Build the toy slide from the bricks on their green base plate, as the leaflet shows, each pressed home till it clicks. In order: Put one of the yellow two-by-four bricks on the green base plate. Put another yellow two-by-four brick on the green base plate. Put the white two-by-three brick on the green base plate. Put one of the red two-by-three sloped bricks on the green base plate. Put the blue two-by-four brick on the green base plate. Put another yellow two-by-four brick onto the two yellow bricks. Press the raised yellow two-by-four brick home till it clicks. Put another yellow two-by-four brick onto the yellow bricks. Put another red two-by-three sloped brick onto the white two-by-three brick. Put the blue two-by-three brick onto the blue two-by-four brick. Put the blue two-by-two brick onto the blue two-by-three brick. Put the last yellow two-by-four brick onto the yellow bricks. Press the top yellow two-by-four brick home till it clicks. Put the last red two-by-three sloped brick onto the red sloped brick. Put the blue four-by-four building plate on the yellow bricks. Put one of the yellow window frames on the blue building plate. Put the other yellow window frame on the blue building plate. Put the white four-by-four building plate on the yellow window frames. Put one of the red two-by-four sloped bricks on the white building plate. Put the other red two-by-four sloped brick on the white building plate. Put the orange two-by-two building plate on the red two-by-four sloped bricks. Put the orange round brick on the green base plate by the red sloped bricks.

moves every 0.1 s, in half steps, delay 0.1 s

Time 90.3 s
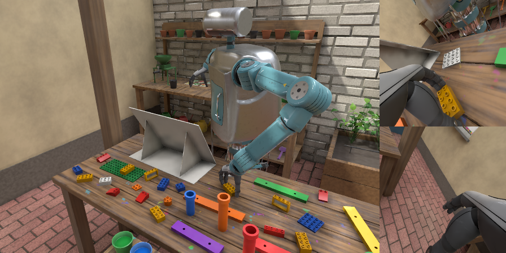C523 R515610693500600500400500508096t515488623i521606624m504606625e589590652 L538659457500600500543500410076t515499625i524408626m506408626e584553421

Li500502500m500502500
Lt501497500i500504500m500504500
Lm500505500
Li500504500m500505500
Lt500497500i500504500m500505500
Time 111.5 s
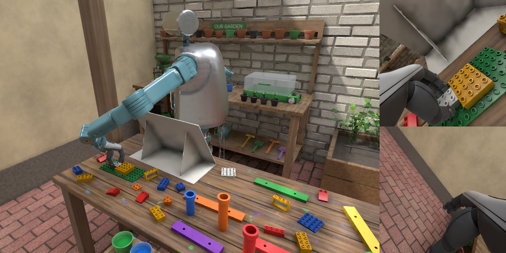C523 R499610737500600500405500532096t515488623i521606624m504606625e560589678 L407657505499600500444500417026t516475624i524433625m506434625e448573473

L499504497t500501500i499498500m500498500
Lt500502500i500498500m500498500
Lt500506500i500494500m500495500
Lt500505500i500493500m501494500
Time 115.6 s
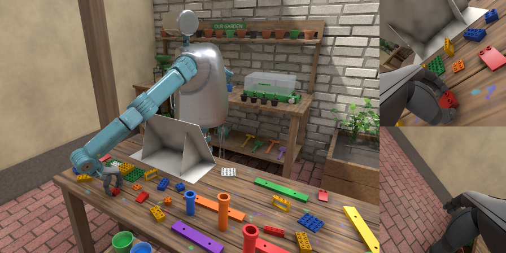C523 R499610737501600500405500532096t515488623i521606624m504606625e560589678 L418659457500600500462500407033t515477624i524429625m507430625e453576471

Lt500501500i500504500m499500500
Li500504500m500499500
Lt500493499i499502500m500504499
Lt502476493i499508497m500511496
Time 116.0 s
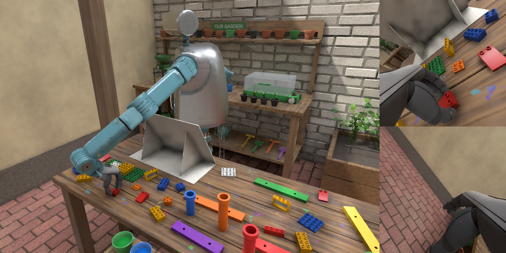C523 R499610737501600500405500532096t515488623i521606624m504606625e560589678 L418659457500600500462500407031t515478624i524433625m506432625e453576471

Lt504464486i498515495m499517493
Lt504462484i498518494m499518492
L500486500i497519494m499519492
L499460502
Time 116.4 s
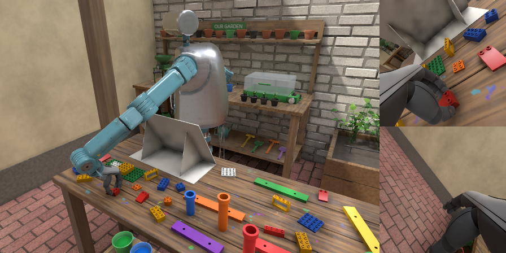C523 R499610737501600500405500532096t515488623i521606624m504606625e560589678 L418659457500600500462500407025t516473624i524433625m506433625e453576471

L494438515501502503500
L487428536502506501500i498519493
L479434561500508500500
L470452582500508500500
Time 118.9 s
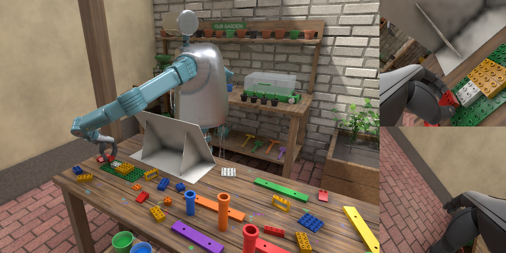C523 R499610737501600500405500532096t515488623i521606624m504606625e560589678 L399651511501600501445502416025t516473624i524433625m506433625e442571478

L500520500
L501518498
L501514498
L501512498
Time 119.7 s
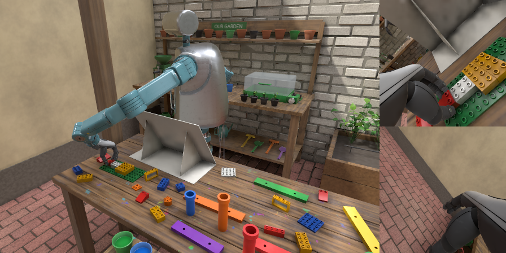C523 R499610737501600500405500532096t515488623i521606624m504606625e560589678 L399656510501600501445501417025t516473624i524433625m506433625e441575480

L502502501
L503502499
L501502498
L499504497
L499510497e494498506
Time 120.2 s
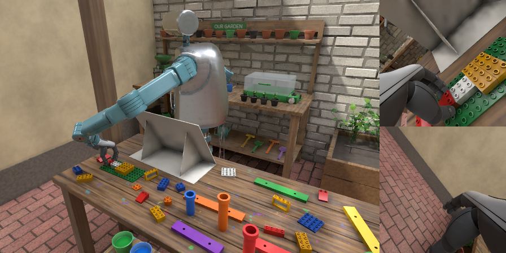C523 R499610737501600500405500532096t515488623i521606624m504606625e560589678 L399656511501600501445501417025t516473624i524433625m506434625e441575480

L499516497
L499522497500500500500t503464485
L499526497
L499522497t504463484
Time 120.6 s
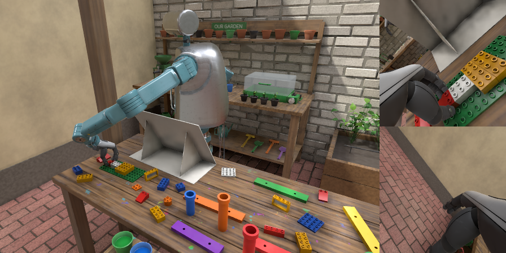C523 R499610737500600500405500532096t515488623i521606624m504606625e560589678 L399657511501600502445502417025t516473624i524433625m506433625e441575481

hold
hold
L499524497497500496500
R498500499500498500500 L497526496494500494500
L499526497496500495500
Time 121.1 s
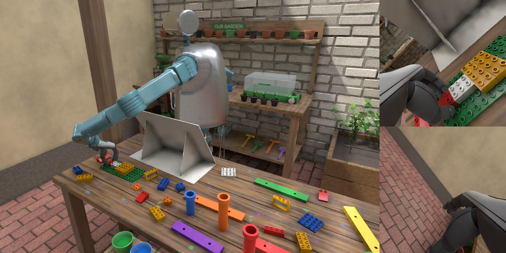C523 R499610737500600500405500532096t515488623i521606624m504606625e560589678 L399658511502600501445502417025t516473624i524433625m506433625e440575482

L501526498
hold
hold
L502522496501500503500
L502518496502500505500
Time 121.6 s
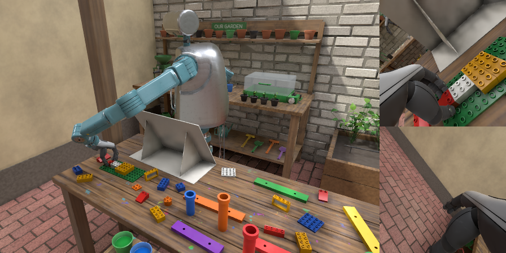C523 R499611737500600500405500532096t515488623i521606624m504606625e560589678 L399658511503600500445502417025t516473624i524433625m506433625e439576482

L502514496
R496498498 L499510497
L499506497500500500500
L499502497t503472490i498514496m499515495
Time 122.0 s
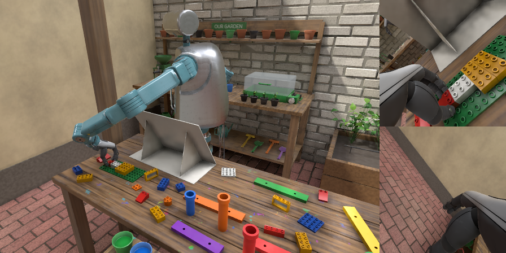C523 R499610737500600500405500532096t515488623i521606624m504606625e560589679 L399657511501600501445501417025t516473624i524433625m506433625e441575481

Lt501490498i499505499m500505499
Lt500501500i500499500m500500499
Lt500501500m500499500
Lt500501500i500498500m500498500
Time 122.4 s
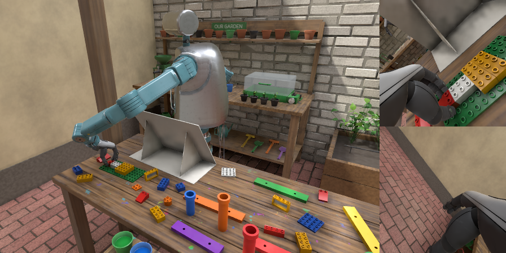C523 R499610737500600500405500532096t515488623i521606624m504606625e560589679 L399657510501600501445501417028t516475624i523432625m506432625e441575480

Lt500502500i500498500m500498500
R500500500 Lt500506500i500495500m500495500
Lt500506500i500494500m500494500
Lt500505500i500497500m500496500
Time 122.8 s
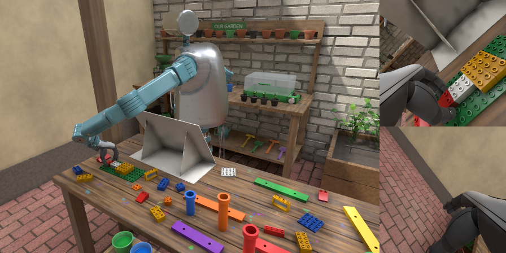C523 R499610737500600500405500532096t515488623i521606624m504606625e560589679 L399658510501600501445501417034t516477624i524429625m506429625e441575481

Lt500501500i500500501
L500496500i500501500m500499500
L500474500500498500500t500499500
L503448499500492500500m500501500
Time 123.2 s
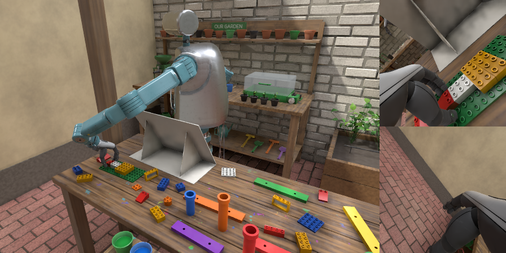C523 R499610737500600500405500532096t515488623i521606624m504606625e560589679 L399657510501600501445501417041t515481624i524426626m506425625e441575480

L507438495500480500500
L516442491500468500500t500502500i500498500m500499500
L527450483501462498500m500498500
L540458476501462498500i500498500
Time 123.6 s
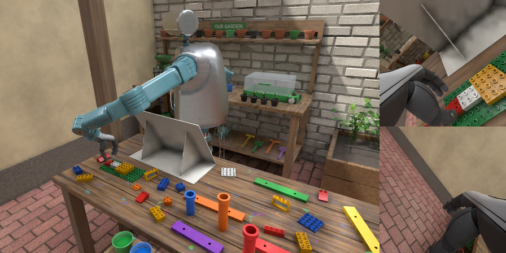C523 R499610737500600500405500532096t515488623i521606624m504606625e560589679 L400646509500600501456501410040t515481624i524426625m506426625e447569473

L547470471500462500500
L551480468500462500500
L555488466502462501500
L555494466502464501500
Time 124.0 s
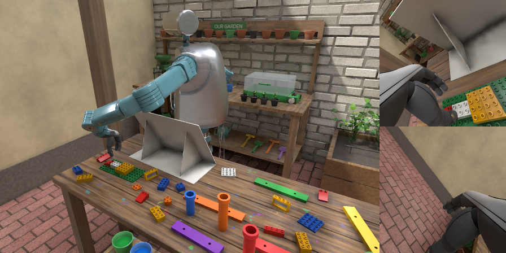C523 R499610737500600500405500532096t515488623i521606624m504606625e560589679 L409639503500600500483501401044t515483624i524424625m506424625e463562462

L555498466500464500500
L555500466501462498500
L556500466501462498500
L556500466500464500500
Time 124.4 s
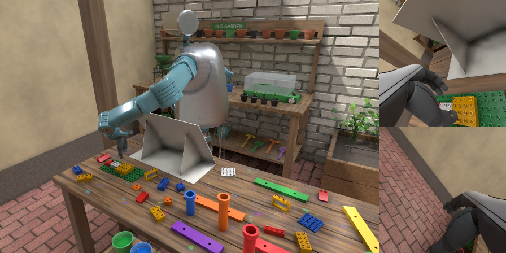C523 R499610737500600500405500532096t515488623i521606624m504606625e560589679 L421638496500600501510501401044t515483624i524424625m506424625e480556457

L555500466500464500500e575472495
L555500466500462500500
L554500467500462500500
L556502466500462500500
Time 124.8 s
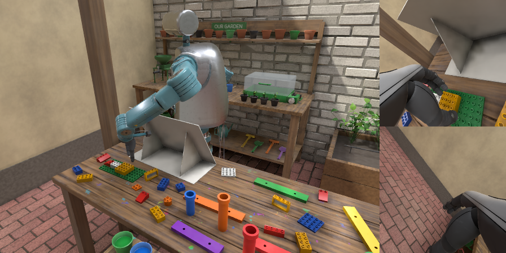C523 R499610737500600500405500532096t515488623i521606624m504606625e560589679 L432638489499600501537501407044t515483624i524424625m506424625e496549456

L555500466500464500500
L555500466500464500500
L555500466499462497500
L554500467501462498500
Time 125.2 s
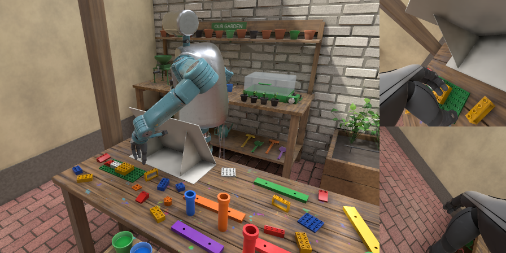C523 R499610737500600500405500532096t515488623i521606624m504606625e560589679 L444638482499600500560501420044t515483624i524424625m506424625e510543458

L555500466500464500500
L555500466500464500500
L555502466498462499500
L554506467498462499500
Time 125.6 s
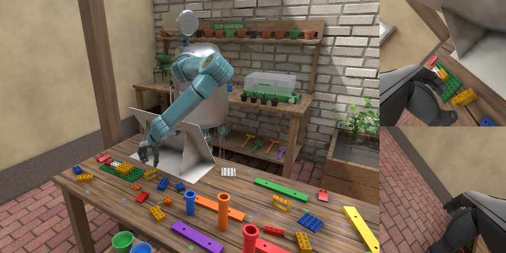C523 R499610737500600500405500532096t515488623i521606624m504606625e560589679 L456638475499600500580501440044t515483624i524424625m506424625e523540463

L550516470500462500500
L544528473500464500500
L527536483500474500500
L511536492500484500500
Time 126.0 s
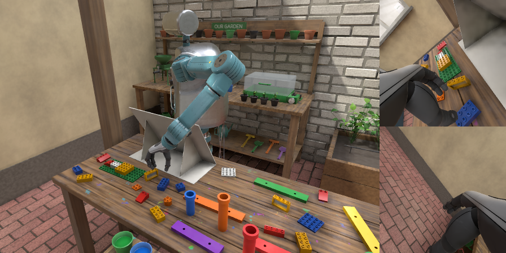C523 R499610737500600500405500532096t515488623i521606624m504606625e560589679 L466641469500600500593500464044t515483624i524424625m506424625e533540469

L501526498
L500512500501496498500
L500504500
hold
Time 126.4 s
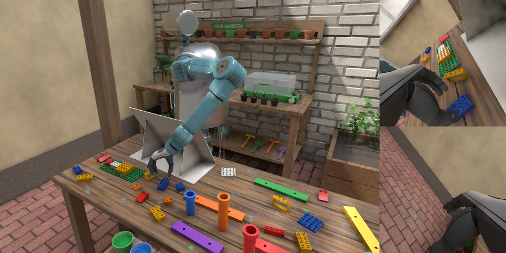C523 R499610737500600500405500532096t515488623i521606624m504606625e560589679 L467647468500600500596500471044t515483624i524424625m506424625e534544469

hold
hold
L500518500498502499500
L500534500
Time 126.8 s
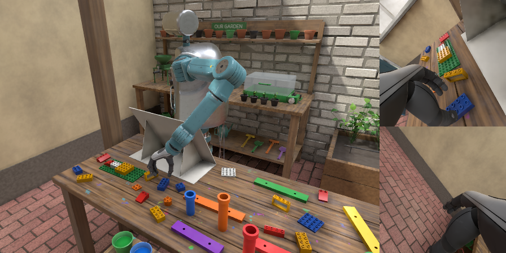C523 R499610737500600500405500532096t515488623i521606624m504606625e560589679 L468647468500600500596500472044t515483624i524424625m506424625e534544469

L500542500
L500542500499500502500
L500534500
L500524500
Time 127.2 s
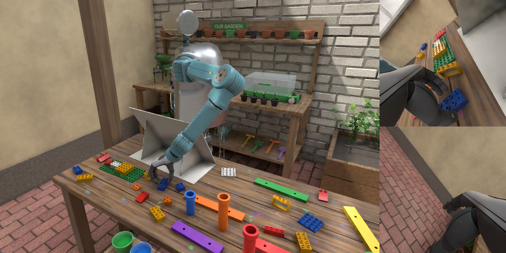C523 R499610737500600500405500532096t515488623i521606624m504606625e560589679 L468656468500600500596500471044t515483624i524424625m506424625e533551468

L500514500
hold
hold
Lt500497500i500502500m500503500
Lt500495500i500505500m500505500
